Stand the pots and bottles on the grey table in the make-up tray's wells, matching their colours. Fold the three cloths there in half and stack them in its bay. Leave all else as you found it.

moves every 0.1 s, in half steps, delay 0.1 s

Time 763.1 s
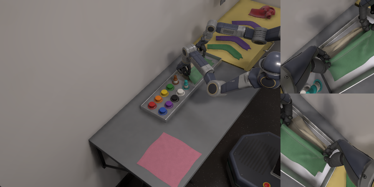C547 R577843649525593474420536548000t515543622i525554626m507559624r490543556l478542551e660795628 L547843608531593481565464433000t517456622i525444626m505449623r490457556l478459551e577800527

R495502503497500497500 L497502503497500497500
R497502503498500499500m499491496 L496502501497500497500
R497502503498500499500 L497502503
L499502502498500499500
R500500500500500498500
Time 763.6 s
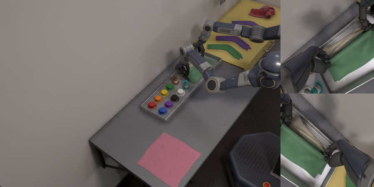C547 R575844650528591471421540547000t515543622i525554626m506559624r490543556l478542551e656791628 L545844609534592479564461434000t517456622i525444626m505449623r490457556l478459551e576796531

L501498498500500498500
R502498500 L501498498
hold
hold
R499498502 L500498500
R495498505 L498498500
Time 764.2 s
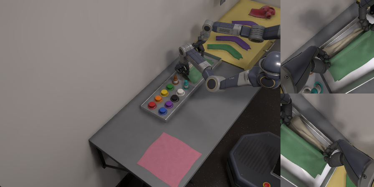C547 R575844650529591471421540547000t515543622i525554626m506559624r490543556l478542551e655790627 L545844610536591478564459435000t517456622i525444626m505449623r490457556l478459551e576795532

R493498506 L498500500
R495500503 L498500500
R497498503502500501500t502514494i497492496m500495498r500499502l500499501 L500496500502500501500t500488495i497510496m501503498r500501502l500501501
R500496500503500503500t501497500i498503499m500502500r500498505l501499503 L502494500503500505500t499504500i498499499m501493501r500501504l501502505
R502494500503500505500t500486502i499511500m500507502r500499506l501497506 L500496500503500505500t498515502i499491500m501486502r500503507
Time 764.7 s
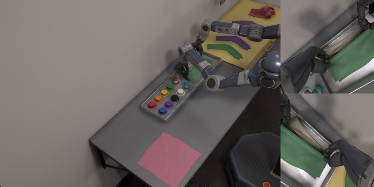C547 R573844652529591471421540547000t515543622i525554625m506559624r490543557l478542551e652788627 L544844610535591479564460434000t517456622i525444626m505449623r490457556l478459551e576795532

R502496501503502505500t500483502i499512500m500508501r500499504l501498507 L498496500503502505500t498518502i499490499m501485502r500502508l500501504
R500496502503502505500t500485502 L498496500503502505500t498515502i500491500
R498496500503500505500t500494500i500504500m500502500r500500502 L500496500503500503500t499506501i500496500m500496500l500500502
R498494500505500505500t500499500r500500502 L500496502505500503500
R500494500505502503500r500500502l500500501 L500494502505502505500t500499500m500501500r500500501l500500502
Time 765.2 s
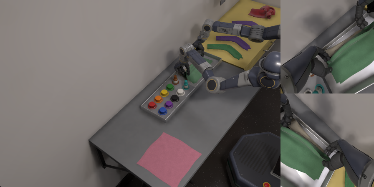C547 R572843652524593474420534548025t515527624i524567625m506567625r490541563l479539559e655790628 L544843611531593481565465433025t515474624i524433625m506433625r490460565l478461557e576796531

R502492500503502503500r500500502 L500492500503502505500i500501500l500500502
R502492500503500505500 L500492500503500505500
R502490500503500505500r500499501 L500490500503500505500
R501488498503502505500r500499501 L501488498503502505500
R502484500505502505500 L501484498505502503500
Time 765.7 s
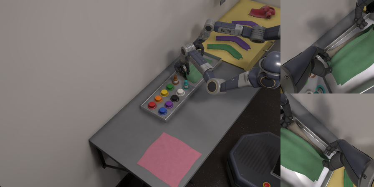C547 R571842653520595477419529550025t515527624i524567625m506566625r490541565l478539560e657792628 L543842612526595485566471431024t515473624i524434625m506434625r490460566l478461559e576798529

R502480500 L501480498505502503500
R503476497503502503500e506496509 L503476497503500505500e492496494
R505472495503502505500 L505472497503500505500
R507470494503500505500 L505468497503502505500
R507468494503500505500 L507468494503502505500
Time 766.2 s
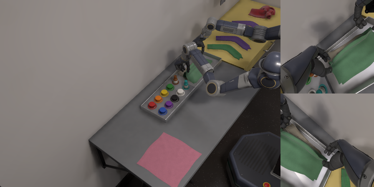C547 R571836653516597481419524553024t515527624i524567625m506566625r490540566l478539560e660793630 L543836611522597488566476429024t515473624i524434625m506434625r490460566l478461559e575798526

R508468492503502505500 L508468492503500503500
R510468491503502503500 L510468491503500503500
R512470491503500503500 L512470489503502505500
R512472491503500505500 L514474488505502505500
R512478491505502505500 L512478491
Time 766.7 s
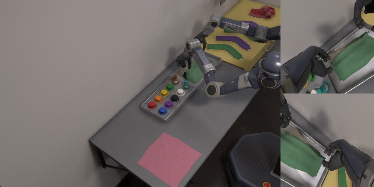C547 R573828651511598484418518554024t515527624i524567625m506566625r490540566l478539560e663795631 L545828610517598491566482428024t515473624i524434625m506434625r490460566l478461559e575799524

R510484491 L508484492503500503500
R505492495500500502500 L505490495
hold
R501498498 L502498500
hold
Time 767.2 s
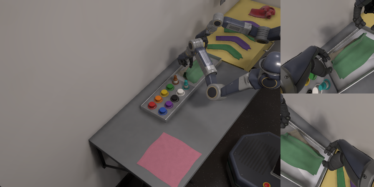C547 R575825650508599486418515555024t515527624i524567625m506566625r490540566l478539560e666796631 L546825608515599494567485427024t515473624i524434625m506434625r490460566l478461559e575800522

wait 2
R504500499 L504500499
R503502497 L504502499
R503504497 L503504497
R503504497 L503504497
R505504495 L505504497
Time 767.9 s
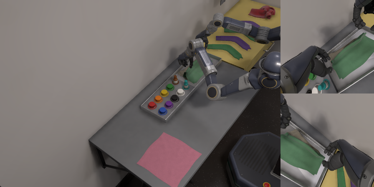C547 R575825650508599486418515555024t515527624i524567625m506566625r490540566l478539560e666797631 L547825608515599494567485427024t515473624i524434625m506434625r490460566l478461559e575801522

R505504495500500498500 L505506497
R507506494 L507508496500500498500
R506508492 L507508496
R508512492 L507510494
R508512490500500498500 L509512494498500500500
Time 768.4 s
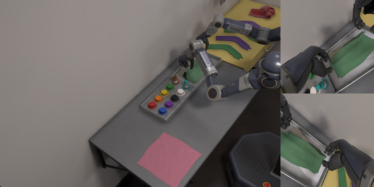C547 R576827648509598485418516555024t515527624i524567625m506566625r490540566l478539560e667798630 L548827608516598493566484427024t515473624i524434625m506434625r490460566l478461559e576802521

R508512490 L511514493498500499500
R509514487498500499500 L511516495
R511516487 L511518493500500498500
R511518487498500499500 L513518493498500499500
R509520487 L511522495
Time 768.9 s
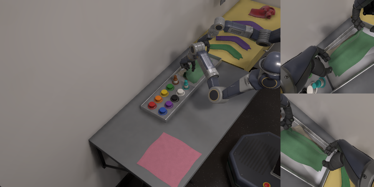C547 R578831646510598484418518555024t515527624i524567625m506566625r490540566l478539560e668801629 L550832606517598492566482427024t515473624i524434625m506434625r490460566l478461559e578805520

R508522490500500498500e506504499 L508524498500500498500
R503524495500500498500 L500524500500500498500
R498526500 L497524503
R495524503 L493522506
R493522506 L492520508
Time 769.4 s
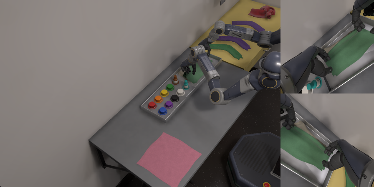C547 R579838644512598483419519555024t515527624i524567625m506566625r490540566l478539560e670803628 L551838606518598491566481427024t515473624i524434625m506434625r490460566l478461559e580806519

R490518509500500500500 L488514511500500500500
R488514511 L486510512
R488508511 L484506512
R488506511 L486506512e488486511
R488506509 L488504511
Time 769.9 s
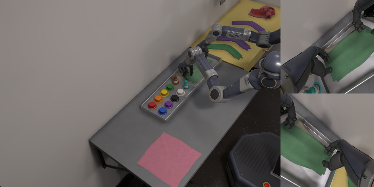C547 R576843647512598483419520555024t515527624i524567625m506566625r490540566l478539560e667802627 L547843609519598490566480427024t515473624i524434625m506434625r490460566l478461559e579805522

R490506509 L489504507
R492504508 L491504506
R493504506 L493506506
R493504506 L495504505
R495502505 L497502503
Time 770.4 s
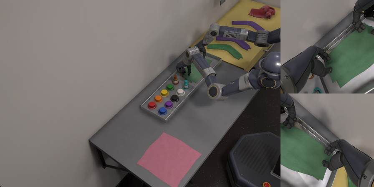C547 R573845649512598483419520555024t515527624i524567625m506566625r490540566l478539560e664800627 L544844612519598490566480427024t515473624i524434625m506434625r490460566l478461559e578802524

R497502503 L497500503
R498502500 L497500503
R500502500 L499500502
R500500500 L500500500
R500500500
